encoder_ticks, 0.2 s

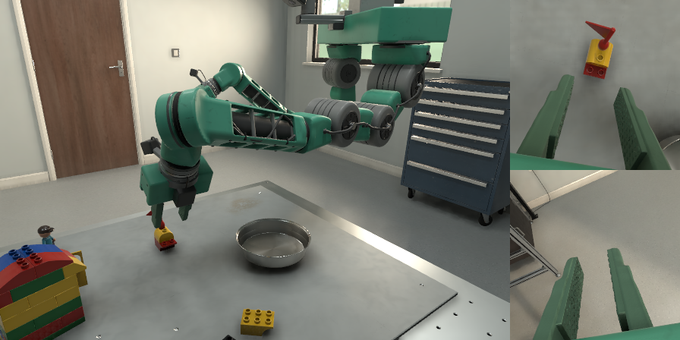R joints -12 -8 67 71 160 83 153, 639 -86 182, 83 24 -50, 27 -96 0, 27. L joints 39 57 30 18 158 136 37, 578 564 85, 24 -41 -88, -87 -50 0, 43. Torso joints 126. Base. Camera 463 1172 399, -8 -94 -34, -100 8 0
1912,1956,2805,2861,3865,2991,3786,27,2495,2691,2390,2251,3843,3598,2473,43,126,0,0,2048

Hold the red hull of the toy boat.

1912,1962,2807,2859,3863,2998,3784,27,2495,2696,2391,2249,3841,3603,2472,43,106,0,0,2048
